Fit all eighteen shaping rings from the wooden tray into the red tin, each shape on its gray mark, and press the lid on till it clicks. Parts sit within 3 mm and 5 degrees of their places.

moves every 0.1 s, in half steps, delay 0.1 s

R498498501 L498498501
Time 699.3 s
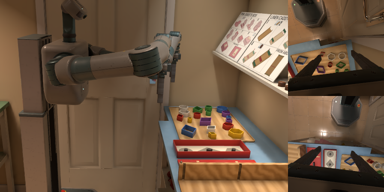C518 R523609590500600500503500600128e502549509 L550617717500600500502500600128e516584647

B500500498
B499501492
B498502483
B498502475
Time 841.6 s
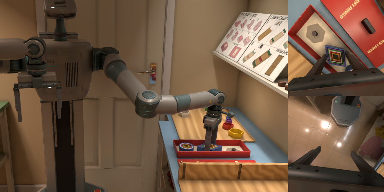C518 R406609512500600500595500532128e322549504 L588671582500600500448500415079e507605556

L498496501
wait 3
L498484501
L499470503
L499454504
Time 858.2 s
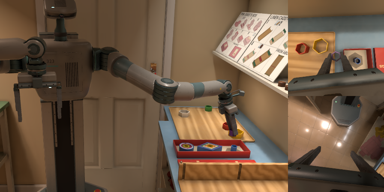C518 R406609512500600500595500532128e322549504 L624660606534594506517500401036e525592565

L475502392500514500500
L481500424500510500500
L487498454
L493498479
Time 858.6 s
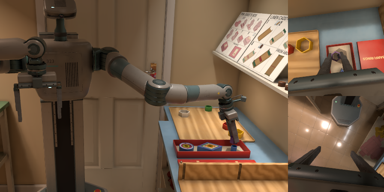C518 R406609512500600500595500532128e322549504 L620660587534594503508500400036e516592559

L498498494497502499500
hold
hold
L498496501500500500500
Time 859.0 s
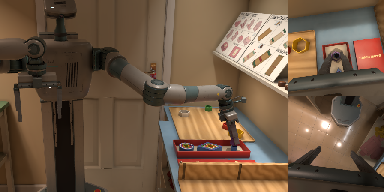C518 R406609512500600500595500532128e322549504 L619661585534594501506499400036e515592558

hold
hold
hold
hold
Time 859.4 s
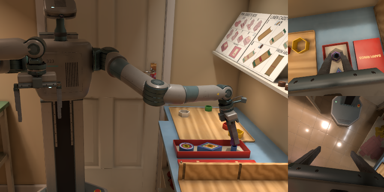C518 R406609512500600500595500532128e322549504 L619660584534594501506499400036e515592558

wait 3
L498502501
L500508500502498499500
L500518500
L500528500
L498536501
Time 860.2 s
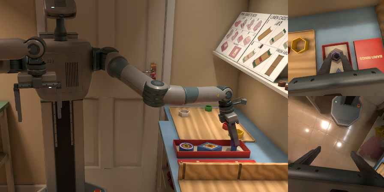C518 R406609512500600500595500532128e322549504 L619663584534594502507500400036e515593558

L499540503
L499534503
L499526503
hold
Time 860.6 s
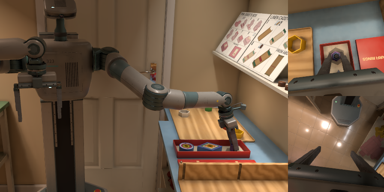C518 R406609512500600500595500532128e322549504 L619669584534594503507500400036e515597559

L498504501
hold
hold
L498500501498500501510
L498500501498500501507
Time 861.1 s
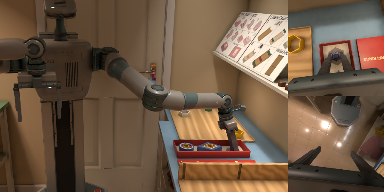C518 R406609512500600500595500532128e322549504 L619671584535594502507500400036e515598559

hold
hold
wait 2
L498482501
L498468501
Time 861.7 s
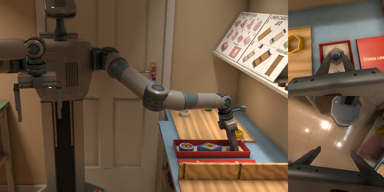C518 R406609512500600500595500532128e322549504 L619671584534594502507499400043e515598559

L497450503
L497442511
L497452537502498499500
L498470564500496500500
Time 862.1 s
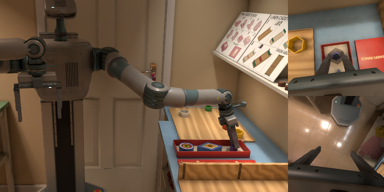C518 R406609512500600500595500532128e322549504 L619664585534594502507499400043e515594558

L498488597500492500500
L498494621500490500500
L496498636500490500500
L496498640500490500518
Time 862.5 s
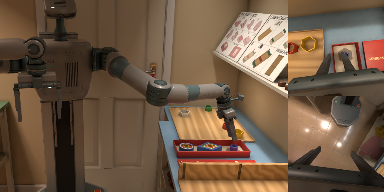C518 R406609512500600500595500532128e322549504 L619661598534594503511499401043e519593561

L496496642500490500500
L498496642502488499500
L498496640502488499500
L496496640500488500500
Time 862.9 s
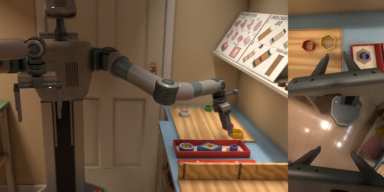C518 R406609512500600500595500532128e322549504 L619661622534594505517499401061e528594569

L496496640500490500500
L496496642500490500500
L496496640500490500500
L496496640500488500500
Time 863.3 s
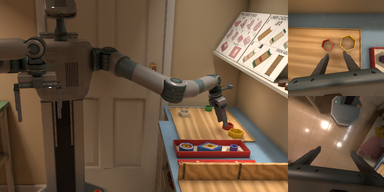C518 R406609512500600500595500532128e321549504 L619661646534594507523499403061e538595580

L496496640502488499500
L496496640502488499500
L496496640502490499500
L498496640500490500500
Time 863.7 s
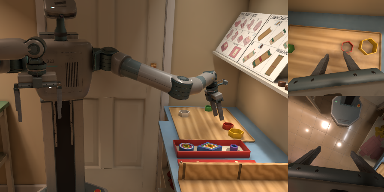C518 R406609512500600500595500532128e321549504 L619661670533594510529500404061e547595594

L498496642500490500500
L496496642500488500500
L496496640500488500500
L496496640502488499500
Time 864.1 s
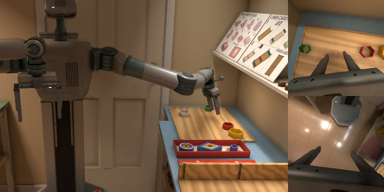C518 R406609512500600500595500532128e321549504 L619661693532594512535500406061e555595612

L496498640502490499500
L497498638502490499500
L496498628499490498500
L496496609499490498500
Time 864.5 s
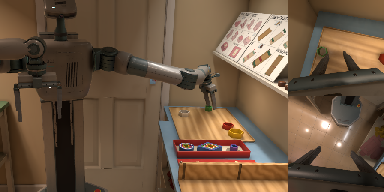C518 R406609512500600500595500532128e321549504 L618661717531594514541500409061e560593632

L496496577e503496566
L497496547
hold
hold
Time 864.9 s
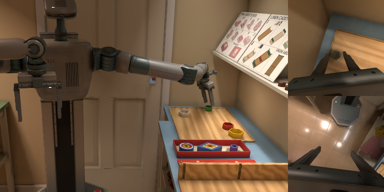C518 R406609513500600500595500532128e321549504 L618661732531594515545500411061e561591646

hold
hold
L499504503
L501512502
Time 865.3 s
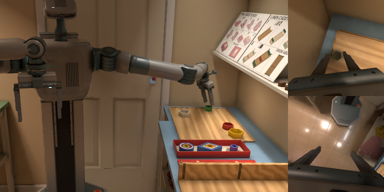C518 R406609512500600500595500532128e321549504 L618661733531594515545500411061e561591646

L500528500
L498540501
L496538501
L496528501
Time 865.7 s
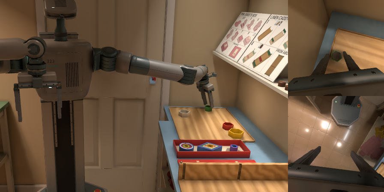C518 R406609512500600500595500532128e321549504 L618666733531594515545500411061e561592647

L498514501
L498506501
hold
L498498501500498500478
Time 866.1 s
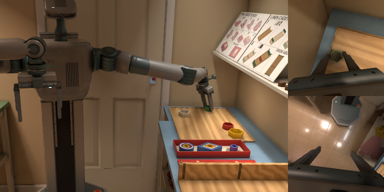C518 R406609512500600500595500532128e321549504 L618669733531594515545500411061e561592648

hold
hold
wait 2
L498498501500502500492
hold
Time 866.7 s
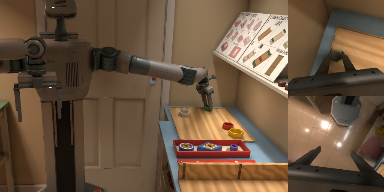C518 R406609512500600500595500532128e321549504 L618670733531594516546500411045e561593647

hold
hold
L496484501
L498468501
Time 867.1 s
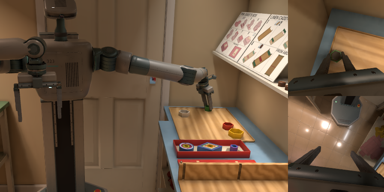C518 R406609512500600500595500532128e321549504 L618669733531594516545500411045e561592648

L497448499
L497438492
L498448469500502500500
L499466439500504500500
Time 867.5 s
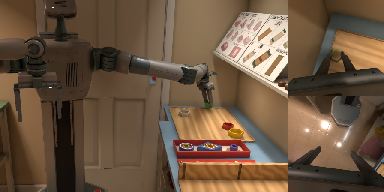C518 R406609512500600500595500532128e321549504 L618661732531594516545500411045e561591646

L500486403500508500500
L500494380500510500500e485522391
L498498368500510500500
L497498364500510500500
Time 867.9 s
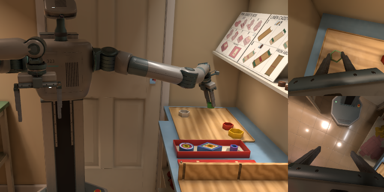C518 R406609512500600500595500532128e321549504 L619659716531594515541501409045e560592633

L498498361498510501500
L498498361498512501500
L498498361498512501500
L498498361500512500500
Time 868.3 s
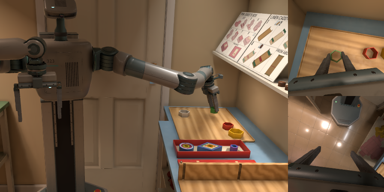C518 R406609512500600500595500532128e321549504 L619659692532594513535500406045e555595613

L498498361500510500500
L498498361500510500500
L498498361500510500500e446506406
L498498361500512500500
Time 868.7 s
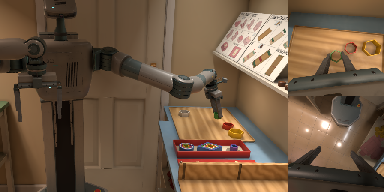C518 R406609512500600500595500532128e321549504 L619659668533594511530501404045e548595595

L498498361498512501500
L498498361498512501500
L499498363498510501500
L497498362500510500500
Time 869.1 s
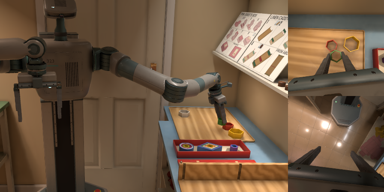C518 R406609512500600500595500532128e321549504 L619659645533594508523501403045e538595581

L497498362500512500500
L498498361500512500500
L498498361500512500500
L498498361497512499500
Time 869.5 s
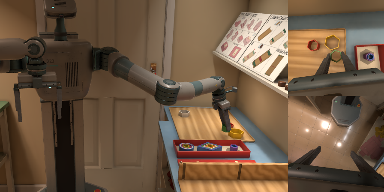C518 R406609512500600500595500532128e322549504 L619659621533594507517501401045e529594569

L498498361497510499500
L497500364499510498500
L497502375500510500500
L498502393500510500500
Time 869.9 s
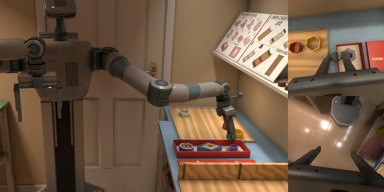C518 R406609512500600500595500532128e322548504 L619660598534594504511501401045e520593561

L499500427
L498500454
L498498480
hold
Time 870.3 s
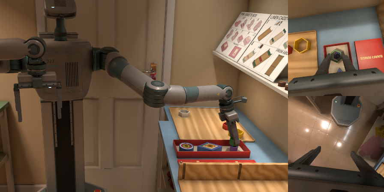C518 R406609512500600500595500532128e322548504 L619660585534594503507501400045e515593558

hold
hold
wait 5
L498502501
L497508499
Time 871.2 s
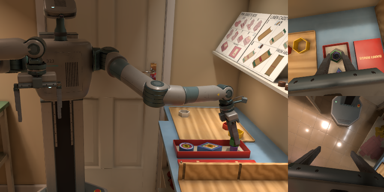C518 R406609512500600500595500532128e322548504 L619660585534594503507501400045e515593558

L497516499
L498522501
L498530501
L499536503
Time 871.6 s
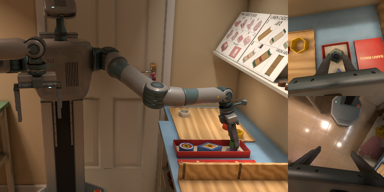C518 R406609512500600500595500532128e322548504 L619664584534594503507501400045e515595558

L497534503
L497526503
L498514501
hold
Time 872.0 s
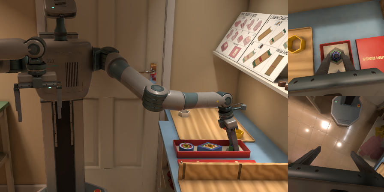C518 R406609512500600500595500532128e322548504 L619669584534594503507501400045e515598559

hold
hold
L498500501500500500510
L498500501500500500507
hold
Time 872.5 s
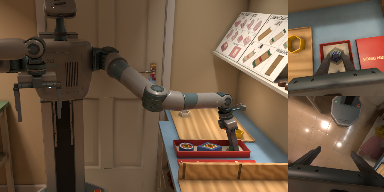C518 R406609512500600500595500532128e322548504 L619670584534594503507500400045e515599559

hold
hold
hold
L498484501
L498470501
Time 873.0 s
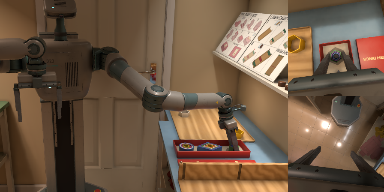C518 R406609512500600500595500532128e322548504 L619670584534594503507501400052e515599559

L499454503
L499446509500502500500
L501456529500504500500
L506472557500506500500
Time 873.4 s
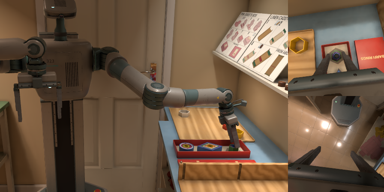C518 R406609512500600500595500532128e322548504 L619663585534594503506501400052e515595559

L512488587500508500500
L517496610500510500500
L520498624500510500500
L521498632500510500518
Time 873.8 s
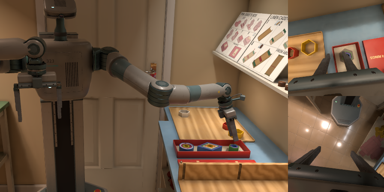C518 R406609512500600500595500532128e322548504 L622661599534594501502501400052e520594562

L521496632500512500500
L521496632500512500500
L520496630500512500500
L520496630499512498500
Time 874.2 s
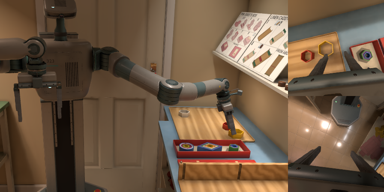C518 R406609512500600500595500532128e321548504 L626661622534594499495501400070e532595573

L518498631499512498500
L520500630500512500500
L516500619500510500500
L516498600500508500500
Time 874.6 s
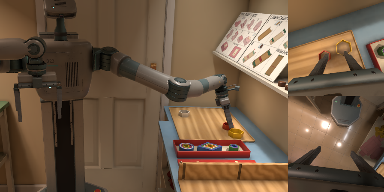C518 R406609512500600500595500532128e321549504 L629662643534594496488501401070e543596587

L508496569499506498500
L504496543
L500496519500502500500
hold
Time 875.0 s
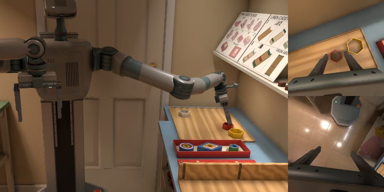C518 R406609512500600500595500532128e321549504 L631662655534594495484500401070e549596598

hold
hold
L499504503
L499512503
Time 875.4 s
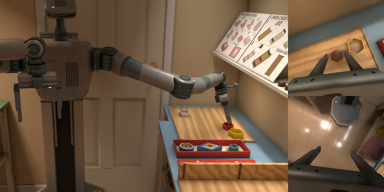C518 R406609512500600500595500532128e321549504 L631662655534594495484500401070e549596599

L499528503
L498540501
L496540501
L496530501
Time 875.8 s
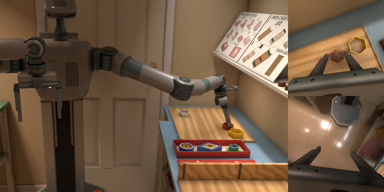C518 R406609512500600500595500532128e321549504 L631667655534594495484500401070e549598599

hold
L498504501
hold
L498498501499500498479
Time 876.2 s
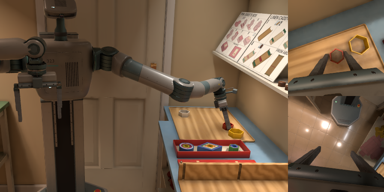C518 R406609512500600500595500532128e321549504 L631670655534594495484500401070e549600600

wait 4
L498498501500500500493
L498498501500500500504
hold
hold
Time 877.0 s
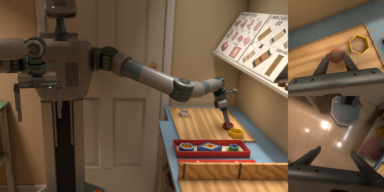C518 R406609512500600500595500532128e321549504 L631670655534594495484500401053e549600599

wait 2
L498484501
L498470501
L497450499
L496438495
L491446473500498500500
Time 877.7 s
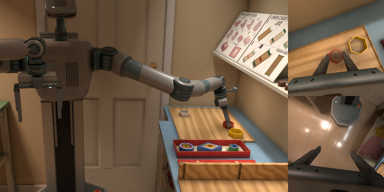C518 R406609512500600500595500532128e321549504 L631666655534594495484500401053e549598599

L489464447500496500500
L483482417500492500500
L479492393500490500500
L476496377500488500500e441504412
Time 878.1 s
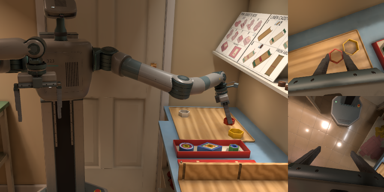C518 R406609512500600500595500532128e321549504 L630660648534594495486500401053e546595592

L474496372500488500500
L474498372500488500500
L476496371500488500500
L476496371500488500500
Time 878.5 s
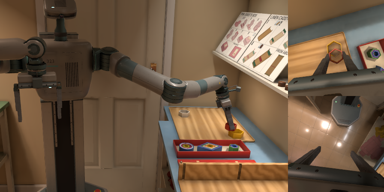C518 R406609512500600500595500532128e321549504 L626660627535594498493500400053e535595577

L476498371500488500500
L474498372500488500500
L475500373499490498500
L477500385499490498500
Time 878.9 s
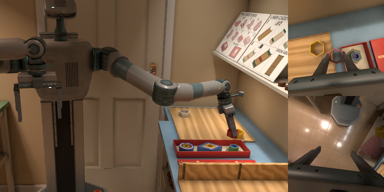C518 R406609512500600500595500532128e322549504 L623660604534594501500500400053e524594565

L481502403497492499500
L486500433498494501500
L491500461
L494498483
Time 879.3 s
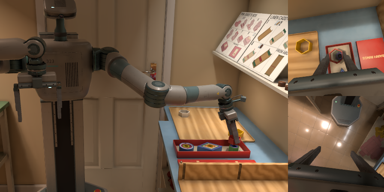C518 R406609512500600500595500532128e322549504 L620660587535594502506500400053e516594559

hold
L497496499
hold
hold
hold
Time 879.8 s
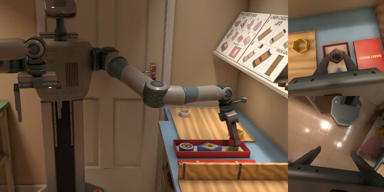C518 R406609512500600500595500532128e322549504 L619660585534594502506500400053e515593558

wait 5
L498502501500498500500
L498508501
L498518501
L498526501
L498534501
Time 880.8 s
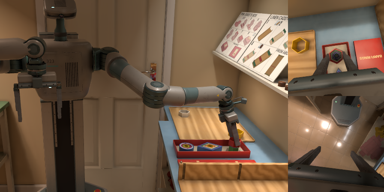C518 R406609512500600500595500532128e322549504 L619662584534594502507500400053e515594558

L499540503
L497536503
L497526503
hold
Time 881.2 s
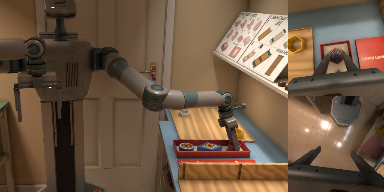C518 R406609512500600500595500532128e322549504 L619669584534594502507500400053e515598559

L498504501
hold
hold
L498498501499500498510
